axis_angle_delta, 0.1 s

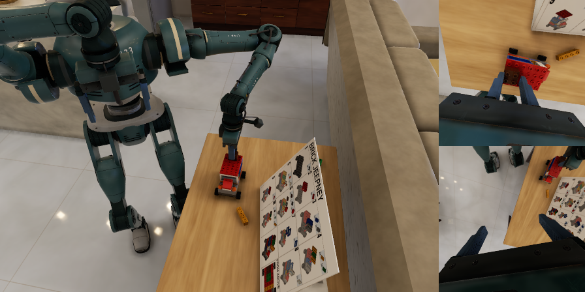R 416 15 506, 0 0 -100, 0 100 0, 110. L 289 331 134, 1 0 -100, 84 -54 0, 33. Base. Camera 1013 58 929, -68 21 -70, 32 95 -3

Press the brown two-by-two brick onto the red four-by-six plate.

right position: 0.0 0.0 0.0
left position: 0.0 0.0 0.0; gripper: 4.0
base: 0.0 0.0 0.0
